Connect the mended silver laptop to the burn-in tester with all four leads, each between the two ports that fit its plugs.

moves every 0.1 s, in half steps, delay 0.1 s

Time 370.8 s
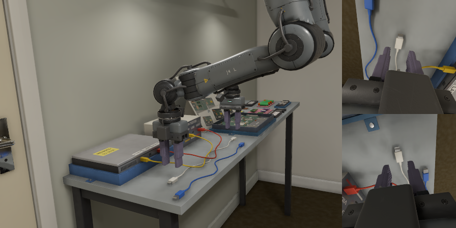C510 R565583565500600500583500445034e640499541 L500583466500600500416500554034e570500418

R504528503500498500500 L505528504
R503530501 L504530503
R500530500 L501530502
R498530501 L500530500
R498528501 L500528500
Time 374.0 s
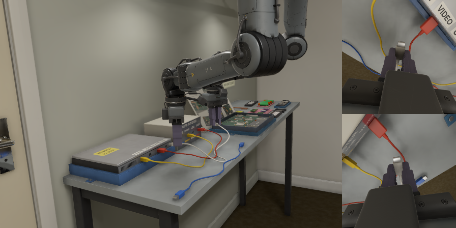C510 R543576560500600501585500553016e618499559 L506576500499600500511500599016e548504423

R455518493498448501500 L506512568500552500500
R465530499500454500500 L498530554500546500500
R472538504500460500500 L490544535502538499500
R475528509500476500500 L482536521502522499500
R477512513500492500500 L478514517500508500500
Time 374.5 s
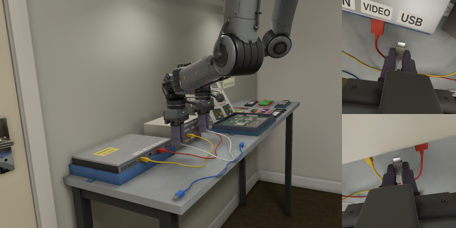C510 R532584560500600500554500584016e607496566 L504584515500600500552500585016e541503435

R486504508 L484502509
hold
hold
L500500500
R498498501
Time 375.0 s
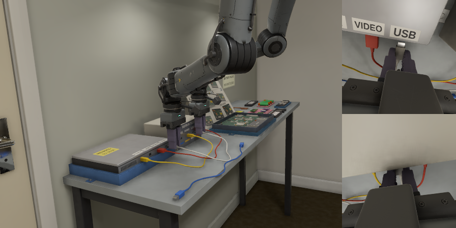C510 R530584561500600500553500585016e605496566 L503584516500600500553500585016e539503437

R495498503 L495500503
R490500506 L491502505
R486500508 L486500508
R486498508 L487498510
R485496511501500502500 L485496511
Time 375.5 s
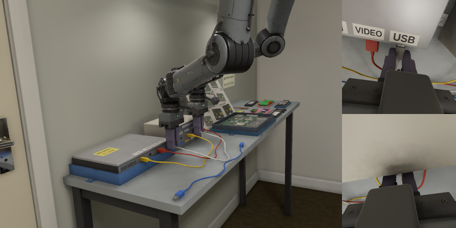C510 R528584562500600500553500585016e603495566 L500584517500600500553500585016e538503439

R482496512502500503500 L482496512502500503500
R478494514503500505500 L478494514
R477492515 L477492515505500504500
R478490514 L477490515
hold
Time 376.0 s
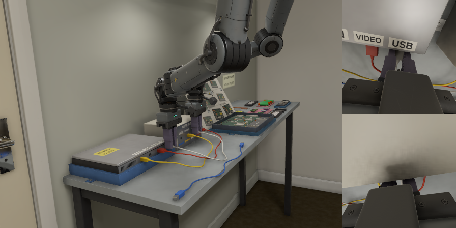C510 R526584563500600500553500585016e601495567 L499584518500600500553500585016e537502441

hold
R489496509502500503500 L488494507501500502500
R497498504500500500500 L498498501500500500500
R501500502 L502500499
R502500499 L502500499
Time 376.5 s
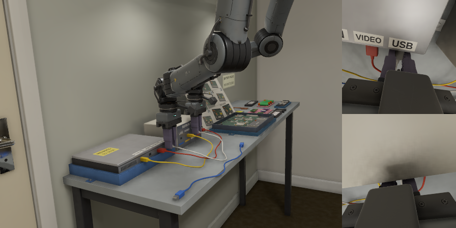C510 R526584563500600500553500585016e601495566 L499584518500600500553500585016e537502441

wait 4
L503498498
hold
hold
R499498503500500500511 L500498500500500500511
R496498505 L498498501
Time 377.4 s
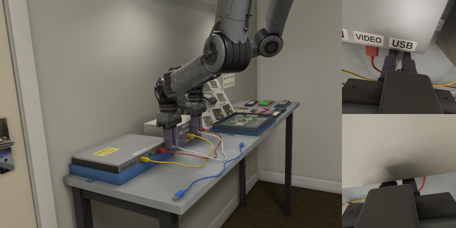C510 R526584563500600500553500585016e602495567 L499584518500600500553500585016e537502440

hold
hold
hold
hold
L500500500
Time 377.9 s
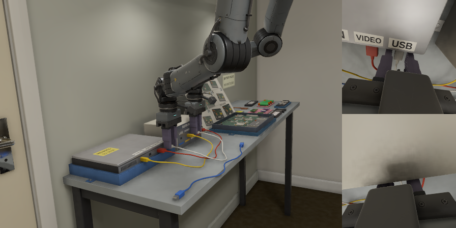C510 R526584564500600500553500585027e601495567 L499584518500600500553500585027e537502440

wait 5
L498500501
hold
L498500501
hold
hold
R508490493 L509488495
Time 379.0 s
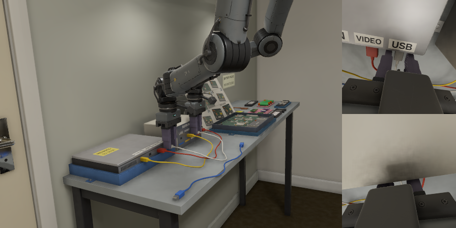C510 R526584563500600500553500585027e601495567 L499584518500600500553500585027e537502441

R518480488500502500500 L517476486500498500500
R530476483500510500500e527504494 L528470464499488498500
R535474480500520500505 L530468447500476500505
R538480479500532500500 L518478430500462500500
R541488475500542500500 L509492417500452500500
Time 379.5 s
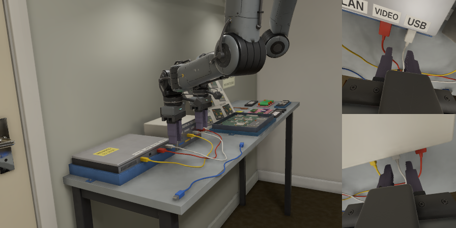C510 R534578559500600500565500576027e610497563 L504577507500600501537499593027e546504428

R542494477500546500500 L501500412500448500500
R545498477499546498500 L501502412499448498500
R545500477499546498500 L501502415498448501500
R545500477500546500500 L501500415498448501500
R545500477500546500500 L501500415500448500500
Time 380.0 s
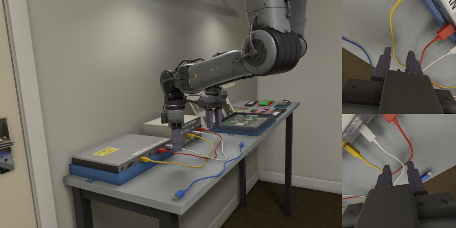C510 R546577552500600500592500540032e624500552 L504577483500600500488500599032e559502413

R545500477500546500500 L503502416500448500500
R545502477502546499500 L501502415498448501500
R545502477500546500500e554492481 L500500413500448500500
R545500477500546500500 L500500413500448500500
R546502479500546500500 L502502417500448500500
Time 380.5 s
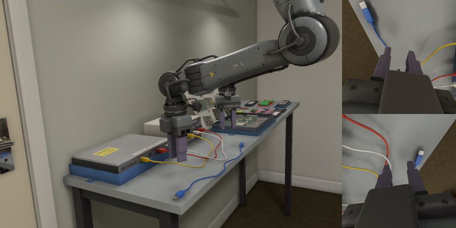C510 R559577546500600500600500496032e639499544 L505577459500600501440499580032e577497410

R542508477500544500500 L500506418498450501500e550482525
R541512479500540500500 L502514426498456501500e538486531
R529520486501526502500 L499522450500470500500e522494531
R517524493501512502500 L501526477500484500500e505500518
R506516499500504500500 L499516494
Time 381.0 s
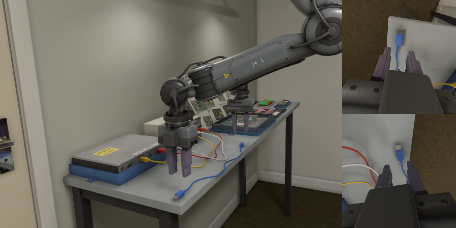C510 R568581541500600500594500466032e649494546 L505582442500600501416500555032e586494418

hold
R499500498500500500500
L500500500
R500502500500500500492 L500502500500500500492
R499510498 L500510500500498500500
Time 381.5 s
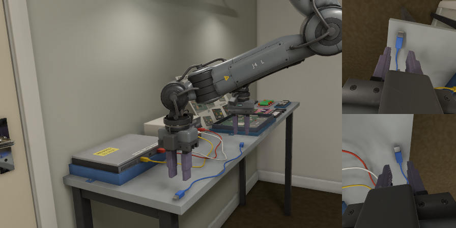C510 R568582541500600500594500465032e649494546 L505582442500600500416500555032e586494418

R499520498 L500520500500496500500e492502498
R501528502 L500526500e489504492
R502530499 L500530500500498500500
R501530502 L501532502
R500530500 L501530502
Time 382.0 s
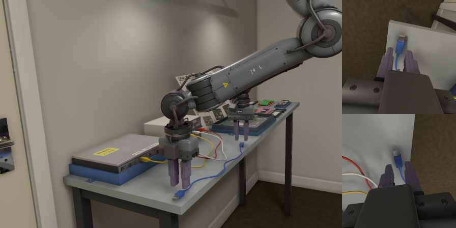C510 R568589541500600500594500465024e647494550 L505589442500600500415500553024e583495419

R500528500 L502526499
R500524500 L500522500
R500514500 L500514500
hold
hold
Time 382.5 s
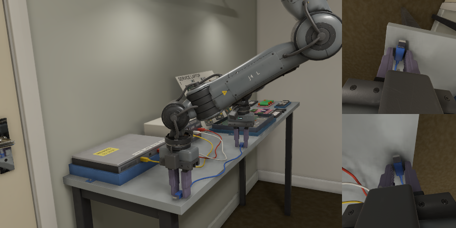C510 R568594541500600500594500465024e645495551 L505594442500600500415500553024e582496420

R500500500500500500476 L500500500500500500476
hold
hold
hold
hold
hold
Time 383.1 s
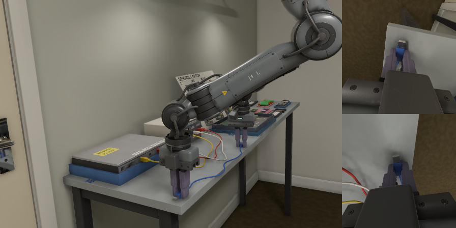C510 R568594541500600500594500465014e645495551 L505594442500600500415500553014e582496420

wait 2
R500484500 L500486500
R500466500500496500500e512494500 L500468500500504500500
R499450498500486500500e513494502 L501448502500516500500
R493440499500472500500 L498434508500532500500
R478440498500462500500 L495436524500544500500
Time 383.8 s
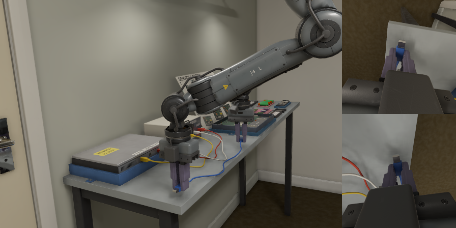C510 R568586541500600500596500473014e647494551 L505585442500600500420500560014e585494415

R461448496500456500500 L489448543500552500500
R444466495499454498500 L486468561499554498500
R434484493501454497500 L483486572499554498500
R430494493502454499500 L482496574500554500500
R430498493500454500500e421516514 L485500575502554499500
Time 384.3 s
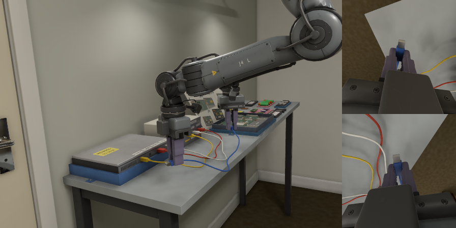C510 R554576539500600500599500516014e632500545 L502576457500600499459501591014e571498407

R432500492500454500500 L486500574502552499500
R430500493500454500500 L484500573502552499500
R431500491499454498500 L484500573502554499500
R431500491500452500500 L485500575500554500500
R432506492498454501500 L484504573500554500500
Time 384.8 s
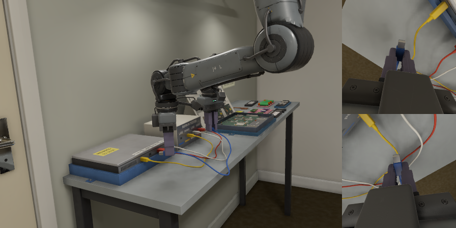C510 R535576537500600500582500558014e610502550 L498576478500600500511500599014e556503414

R436516497498456501500 L483514567502552499500
R447532500500460500500 L482532554502546499500
R462546505500466500500 L479546537500538500500
R472534511498480501500 L477534524500524500500
R477514515498492501500 L478514517
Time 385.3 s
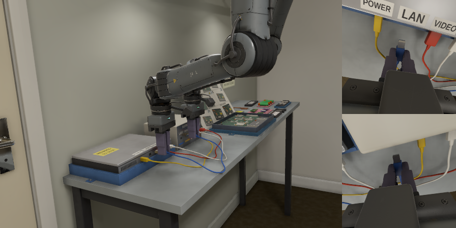C510 R519584538500600500554500584014e593497558 L491584493500600499553500585014e542504424

R485504511 L487504510
hold
hold
hold
R495500503 L493500504
